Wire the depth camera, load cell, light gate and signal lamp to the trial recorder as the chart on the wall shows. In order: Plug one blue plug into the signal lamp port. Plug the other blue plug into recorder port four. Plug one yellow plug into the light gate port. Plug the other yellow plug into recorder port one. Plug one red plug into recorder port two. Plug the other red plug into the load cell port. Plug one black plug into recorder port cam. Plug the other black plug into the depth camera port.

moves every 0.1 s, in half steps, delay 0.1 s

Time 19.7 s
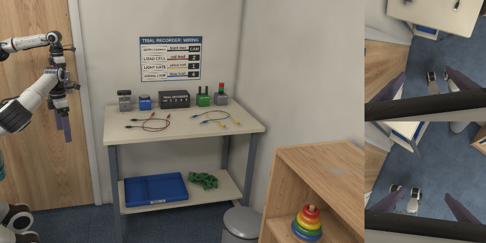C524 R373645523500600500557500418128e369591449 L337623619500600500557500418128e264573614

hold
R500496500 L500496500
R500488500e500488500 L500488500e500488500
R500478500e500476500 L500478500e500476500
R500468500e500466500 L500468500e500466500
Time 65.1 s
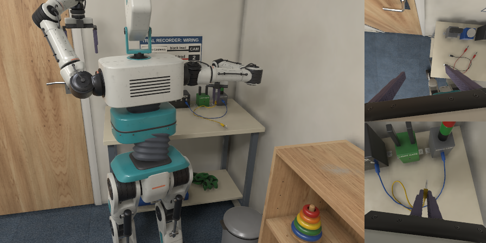C524 R553659672501597526600500494013e585591587 L370576620500600500590500543128e363526548

R463544564503470500500
R473536549501482499500
R484522529501492499500
hold
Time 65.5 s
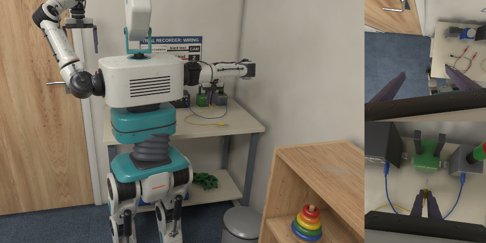C524 R545668685495597525598500520013e580587601 L370576621500600500590500543128e363526548

R500502503501500501500
hold
hold
R493498513
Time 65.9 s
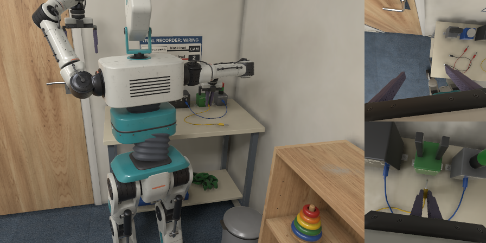C524 R544669686494596526598500521013e580587603 L370576620500600500590500543128e363526548

R485498527
R485500527
R491500521
R496498521
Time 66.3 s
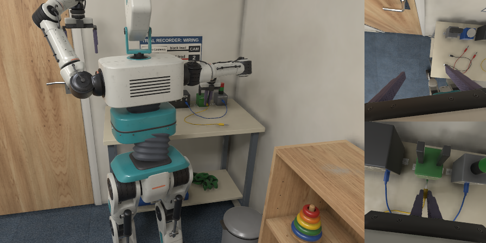C524 R542669691494596526598500521013e577586607 L370576621500600500590500543128e363526548

R495500526
R494500530
R494500533501500499500
R494500536
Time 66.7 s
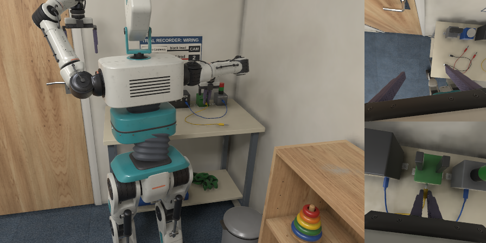C524 R541669695494597525598501521013e574586612 L370575620500600500590500543128e363526548

R494502538
R495500531
R496500518
R500500508
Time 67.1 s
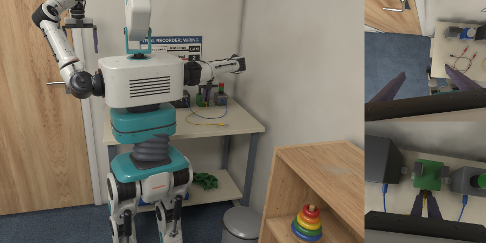C524 R540669699495597523598500522013e571585616 L370575620500600500590500543128e363526548

R501500499
R501500496
hold
hold
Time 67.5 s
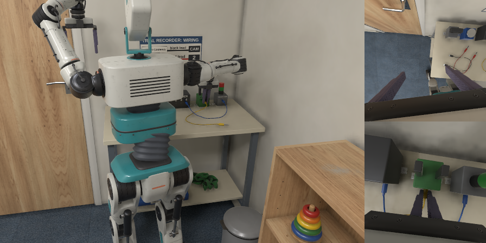C524 R540669699495597526598500522013e573585614 L370576621500600500590500543128e363526548

R500500497500500500517
hold
hold
hold
hold
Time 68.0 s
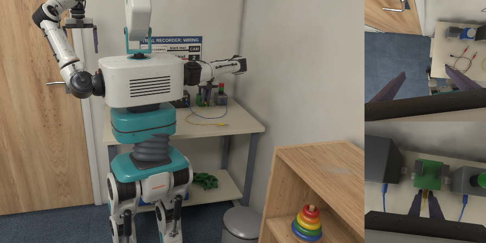C524 R540669698495596526598500522029e573585614 L370576621500600500590500543128e363526548

hold
R501494499
R504468490500502500500
R505442477500506500506
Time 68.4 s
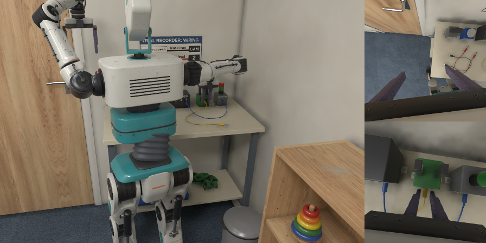C524 R540668698495597526598500521030e573585614 L370576621500600500590500543128e363526548

R513432452497522500500
R521436429497542500500
R525452416497558500500
R526470412494568500500
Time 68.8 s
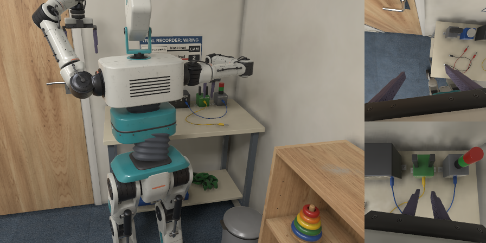C524 R544653686500597526600500499036e579586604 L370576621500600500590500543128e363526548

R526486415494574500500e517516456
R524496420496576502500e513516463
R521500423494576503500e509516470
R521502423494574503500
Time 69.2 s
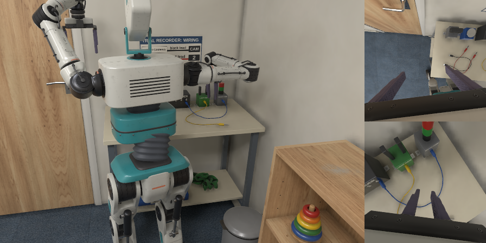C524 R549650668512597520584501446036e584589594 L370576621500600500590500543128e364526548

R521504423496574502500
R521504423496574502500
R521510420497574503500
R519520416499574504500e507520449
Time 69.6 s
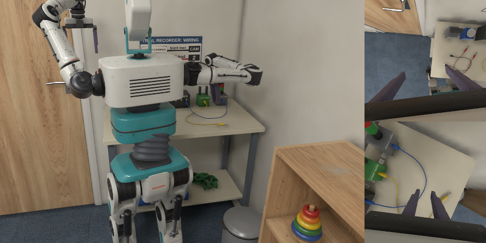C524 R554651651519598509542500409036e586592586 L370576621500600500590500543128e363526548

R519534413499570504500e506524439
R519546416499564504500e504516432
R515544432497548503500e504496443
R510532455499530501500e502492460
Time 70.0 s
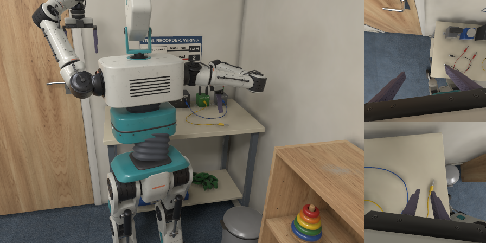C524 R558659632518598499493501400036e587596572 L370576621500600500590500543128e363526548

R504516479500516500500
R501506493
hold
hold
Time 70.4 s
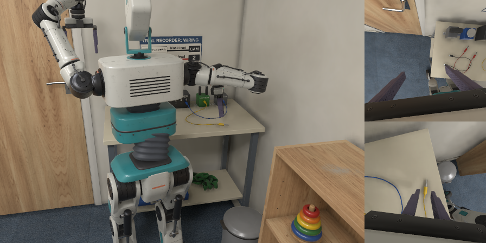C524 R559662628518598497482500402036e588595567 L370576621500600500590500543128e363526548

R500522500499498501500
R501546499
R503554497500498500500
R500550497
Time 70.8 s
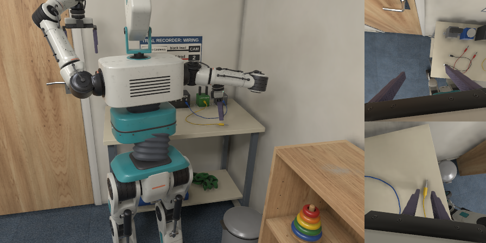C524 R559669628517598497483499401036e588595567 L370576621500600500590500543128e363526548

R500540500e500504503
R500530500
R500518500
hold
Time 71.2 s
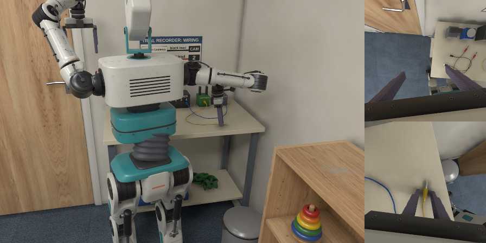C524 R559677628517598497484500401036e588595568 L370576621500600500590500543128e363526548

hold
hold
R500500500500498500464
hold
R500500500500500500500
